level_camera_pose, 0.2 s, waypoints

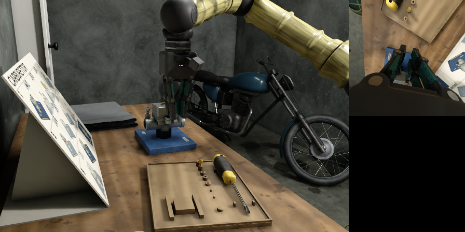R 8 210 766, -1 100 0, -94 -1 -35, 16. Camera 1164, 0 28 96, 100 -1 0
R502552441499600500406499465016

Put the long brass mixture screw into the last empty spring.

R511558432499600499400499496016
